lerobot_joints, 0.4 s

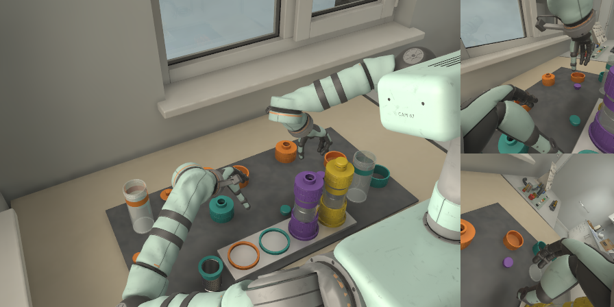R joints 105 33 -104 84 -126 123 -63, 494 -137 153, 0 0 -100, -7 -100 0, 45, tips 13 10 105, 18 67 105, 4 68 105. L joints 38 47 -30 111 91 -70 56, 457 87 144, -25 -56 -79, -91 41 0, 81, tips 13 8 104, 17 -87 105, 4 -87 106. Torso joints 301. Base. Camera -180 427 886, 69 -33 -65, -45 -89 -3
{"right_j1.pos": 105.0, "right_j2.pos": 33.1, "right_j3.pos": -104.4, "right_j4.pos": 83.6, "right_j5.pos": -126.2, "right_j6.pos": 123.2, "right_j7.pos": -62.5, "right_grip.pos": 56, "right_thumb_x.pos": 12.8, "right_thumb_y.pos": 9.9, "right_thumb_z.pos": 105.0, "right_index_x.pos": 17.9, "right_index_y.pos": 67.2, "right_index_z.pos": 105.5, "right_middle_x.pos": 3.6, "right_middle_y.pos": 67.8, "right_middle_z.pos": 105.1, "left_j1.pos": 37.6, "left_j2.pos": 46.6, "left_j3.pos": -30.2, "left_j4.pos": 111.3, "left_j5.pos": 91.4, "left_j6.pos": -69.5, "left_j7.pos": 56.4, "left_grip.pos": 100, "left_thumb_x.pos": 13.0, "left_thumb_y.pos": 8.3, "left_thumb_z.pos": 103.9, "left_index_x.pos": 17.4, "left_index_y.pos": -86.6, "left_index_z.pos": 105.0, "left_middle_x.pos": 3.9, "left_middle_y.pos": -87.0, "left_middle_z.pos": 105.7, "t1.pos": 301.0, "forward.pos": 0.0, "left.pos": 0.0, "turn_left.pos": 0.0}

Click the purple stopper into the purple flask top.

{"right_j1.pos": 95.4, "right_j2.pos": 36.7, "right_j3.pos": -105.6, "right_j4.pos": 83.0, "right_j5.pos": -133.0, "right_j6.pos": 113.6, "right_j7.pos": -63.1, "right_grip.pos": 57, "right_thumb_x.pos": 13.0, "right_thumb_y.pos": 9.5, "right_thumb_z.pos": 104.7, "right_index_x.pos": 17.9, "right_index_y.pos": 68.1, "right_index_z.pos": 105.2, "right_middle_x.pos": 3.7, "right_middle_y.pos": 68.2, "right_middle_z.pos": 104.9, "left_j1.pos": 42.6, "left_j2.pos": 49.2, "left_j3.pos": -32.1, "left_j4.pos": 101.6, "left_j5.pos": 89.2, "left_j6.pos": -74.4, "left_j7.pos": 44.1, "left_grip.pos": 100, "left_thumb_x.pos": 13.0, "left_thumb_y.pos": 8.4, "left_thumb_z.pos": 104.4, "left_index_x.pos": 17.3, "left_index_y.pos": -86.7, "left_index_z.pos": 105.4, "left_middle_x.pos": 3.9, "left_middle_y.pos": -86.8, "left_middle_z.pos": 106.0, "t1.pos": 302.7, "forward.pos": 0.1, "left.pos": 0.1, "turn_left.pos": 0.0}
